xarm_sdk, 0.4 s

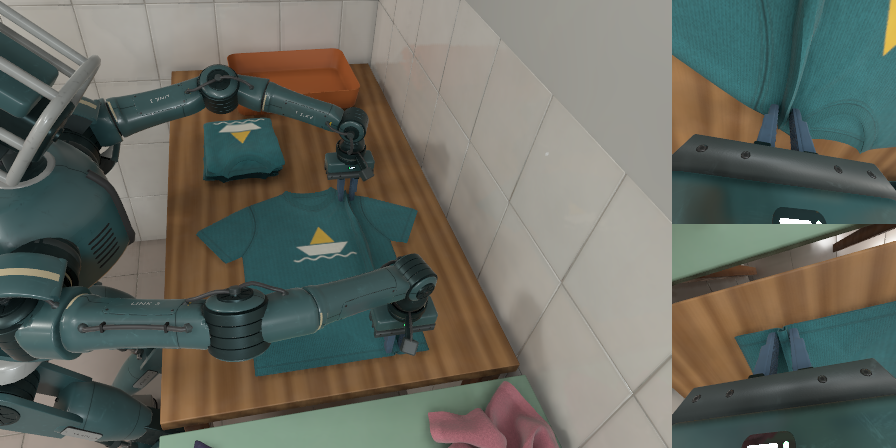R 631 -232 15, 1 1 -100, -100 1 -1, 17. L 630 204 14, 0 0 -100, -100 1 0, 17. Base. Camera 356 -724 869, 19 68 -70, 98 -20 6
right.set_servo_cartesian([631.5, -231.8, 14.6, -179.6, 0.6, -90.6])
right.set_gripper_position(132)
left.set_servo_cartesian([630.4, 204.3, 14.2, 179.9, 0.0, -90.5])
left.set_gripper_position(134)
base.move(0.0, 0.0, 0.0)

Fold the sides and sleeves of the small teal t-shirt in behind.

right.set_servo_cartesian([631.6, -231.6, 10.6, -179.8, 0.2, -90.6])
right.set_gripper_position(86)
left.set_servo_cartesian([630.7, 205.1, 10.3, 179.9, 0.1, -90.5])
left.set_gripper_position(87)
